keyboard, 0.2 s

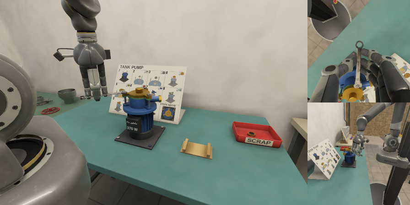R -214 162 525, -2 100 7, -37 -7 93, 7, tips 0 -16 176, 30 14 178, 0 14 177, -30 14 177. Camera 371, -1 36 93, 100 2 0

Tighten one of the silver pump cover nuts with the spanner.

> a6 w17 e10 x7
